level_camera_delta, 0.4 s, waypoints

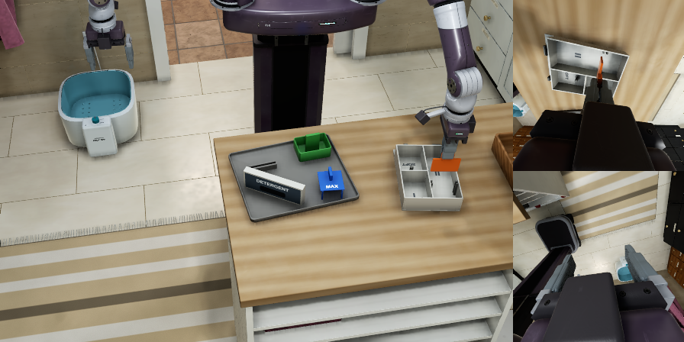R -423 1130 1540, 0 100 0, -100 0 -6, 94. L 457 1213 1253, 0 100 1, -2 1 -100, 7. Base. Camera 1361, -2 71 70, 100 2 0

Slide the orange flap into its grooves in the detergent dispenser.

R500500500500500500500 L506519493499502500493 B500500500
